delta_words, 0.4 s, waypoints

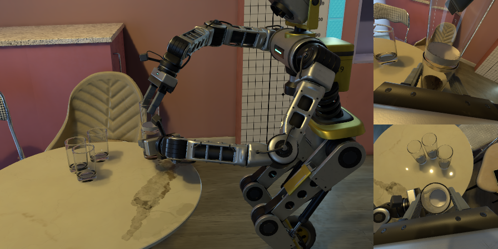R -133 382 1158, -50 84 -21, -39 0 92, 63. L -132 502 1163, -44 25 86, 89 0 46, 60. Camera 1287, -1 36 93, 100 3 0

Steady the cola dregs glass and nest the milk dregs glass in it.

R left 1 away 1 open 19 L right 0 tipaway 0 close 8
